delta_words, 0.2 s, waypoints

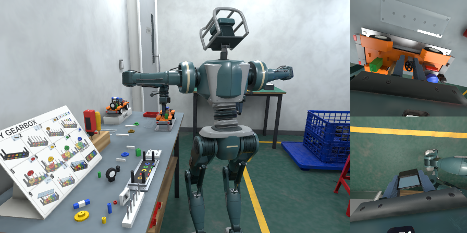R 475 424 1651, 1 100 0, 15 0 -99, 51. L -81 418 1550, 0 100 -4, 12 4 99, 22. Base. Camera 1298, 0 27 96, 100 1 0

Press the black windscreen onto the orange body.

R left 1 up 2 close 9 L up 3 open 9 B500500500
